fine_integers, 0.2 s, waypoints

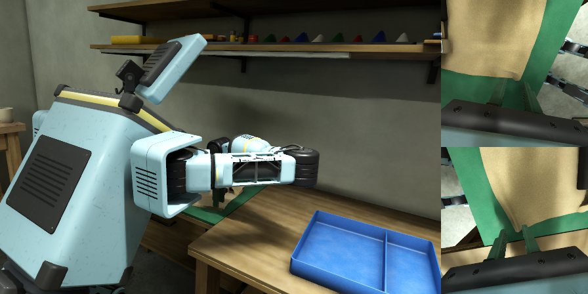R 378 -191 39, 6 0 -100, 100 8 6, 32. L 357 39 38, 5 1 -100, -100 -6 -5, 33. Base. Camera -428 -712 513, 81 53 -27, 56 -83 5
37754,-19112,3937,21045,22743,651,3172,35713,3944,3842,-22593,21192,-508,3287,0,0,0

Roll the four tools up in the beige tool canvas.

38099,-19256,3488,20208,23555,608,3059,35718,3321,3393,-21988,21832,-527,3092,-9,-1,1
